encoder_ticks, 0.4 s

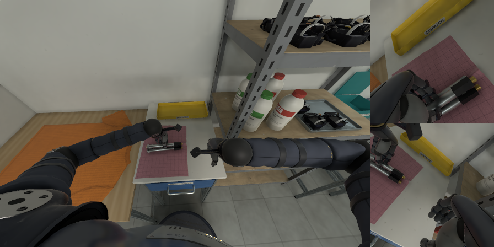R joints 75 33 -93 134 -138 90 -92, 384 -46 144, -10 -2 -100, 97 23 -10, 42, tips 15 19 124, 21 75 125, 4 75 126, -12 75 122, -28 77 109. L joints 36 47 -57 115 34 -85 73, 466 200 39, -22 -11 -97, -93 -27 24, 14, tips 16 -31 124, 22 -59 126, 4 -60 125, -12 -59 122, -28 -56 109. Torso joints 784. Base. Camera 127 16 633, 65 13 -75, 20 -98 0
2902,2424,992,3576,478,3069,1000,42,15,19,124,21,75,125,4,75,126,-12,75,122,-28,77,109,2462,2582,1401,3355,2432,1076,2879,14,16,-31,124,22,-59,126,4,-60,125,-12,-59,122,-28,-56,109,784,0,0,2048

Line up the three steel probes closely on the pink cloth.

2876,2348,961,3504,398,3060,1020,41,15,19,124,21,74,125,4,75,125,-12,75,122,-28,77,109,2462,2583,1402,3353,2434,1078,2877,0,16,-30,124,22,-58,126,4,-59,125,-12,-58,122,-28,-56,109,784,0,0,2048
